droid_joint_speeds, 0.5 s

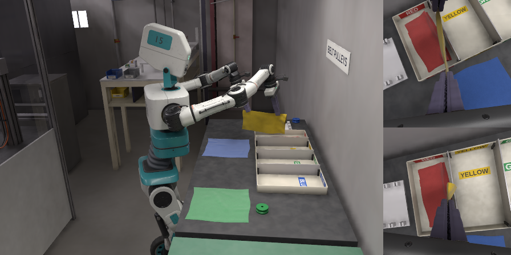R joints 105 6 -87 49 -93 91 82, 646 -65 203, 28 2 -96, -60 -77 -19, 2. L joints 93 26 -67 98 -98 95 33, 512 41 205, 31 -23 -92, -61 -79 -1, 2. Torso joints 374. Base. Camera -165 -1775 844, 17 92 -36, 98 -20 -5

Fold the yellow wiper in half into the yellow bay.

[-0.10, 0.31, 0.10, 0.11, 0.01, -0.30, -0.45, 1.00, 0.09, -0.41, -0.14, -0.31, -0.23, -0.03, 0.38, 1.00, 0.000, 0.000, 0.000, 0.000]
